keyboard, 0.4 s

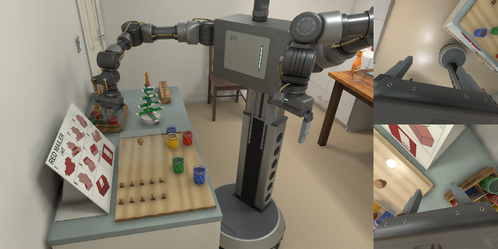R -372 670 1157, -7 99 -14, -92 -1 39, 72. L 288 443 694, 0 100 0, -55 0 84, 110. Base. Camera 801, -1 52 85, 100 1 0

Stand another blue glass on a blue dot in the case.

R> d79 s59 i2 q8
